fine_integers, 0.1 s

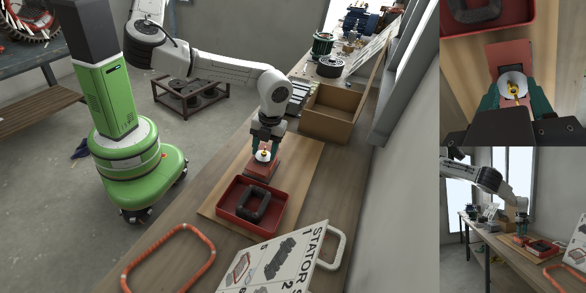R 817 -189 90, 0 0 -100, -100 -2 0, 48. Base. Camera 968 -796 636, -34 67 -65, 89 47 1
81675,-18892,8953,22422,-21962,27,4773,0,0,0

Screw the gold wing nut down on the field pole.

81624,-18838,9012,26742,-16435,36,4773,0,11,0
